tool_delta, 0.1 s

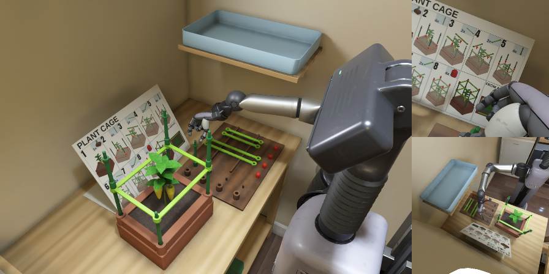R -26 719 847, -31 88 -35, -74 1 68, 24, tips 13 14 105, 13 65 105, 5 37 62, -8 34 55. Base. Camera 1657, 1 65 76, 100 -1 0

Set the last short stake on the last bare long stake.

R479516511499500500500t500500500m500500499r500499499
